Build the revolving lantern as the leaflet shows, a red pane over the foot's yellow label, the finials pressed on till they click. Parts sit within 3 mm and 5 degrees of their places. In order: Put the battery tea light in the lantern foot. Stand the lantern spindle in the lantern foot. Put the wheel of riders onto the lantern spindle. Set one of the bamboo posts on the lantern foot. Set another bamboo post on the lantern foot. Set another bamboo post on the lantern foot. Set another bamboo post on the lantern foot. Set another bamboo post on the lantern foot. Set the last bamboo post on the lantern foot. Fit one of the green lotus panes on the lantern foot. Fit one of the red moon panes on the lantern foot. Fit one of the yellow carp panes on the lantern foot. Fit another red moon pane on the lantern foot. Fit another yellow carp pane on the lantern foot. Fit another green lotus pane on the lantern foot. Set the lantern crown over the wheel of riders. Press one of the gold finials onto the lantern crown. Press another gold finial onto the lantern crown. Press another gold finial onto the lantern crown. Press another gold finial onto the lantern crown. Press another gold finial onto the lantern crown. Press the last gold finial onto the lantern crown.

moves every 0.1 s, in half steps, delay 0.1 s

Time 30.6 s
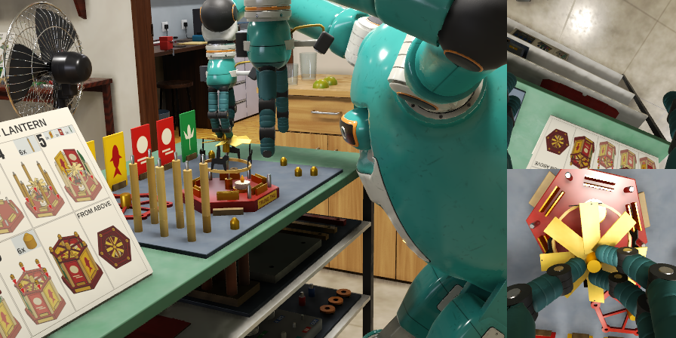C515 R483572599501600495473495404006t500486645i512512647m488505645e506507673 L504548474500600500491500400126t500575645i512426647m488426647e558513428

R495466490500490500500t500484500i500518499m500525500
R490458476500482500500t500486500i500519499m500528500e490480476
R481454457502474501500t500492501i500511500m500515501e475478456
R471456440499470502500i500502501m500504501e467480441
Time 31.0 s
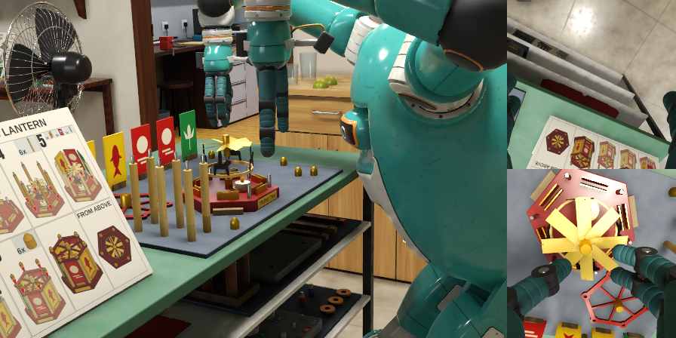C515 R481564596501600495482495402040t500472645i512529646m488529646e506504670 L504548474500600500491500400126t500575645i512426647m488426647e558513428

R466470430499468502500i500498500m500497500e461488433
R462484423499466502500m500497500e457498425
R460502422499466502500e457508423
R462514421498466501500i500499500e462512423
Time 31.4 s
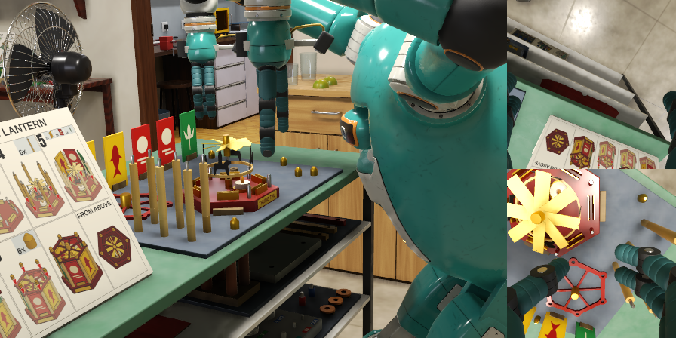C515 R474559580501600495507495400041t500471646i512528646m488529646e497501656 L504548474500600500491500400126t500575645i512426647m488426647e558512428

R464520423498468501500
R464526429498470501500
R466530443498472501500
R470530458499478502500
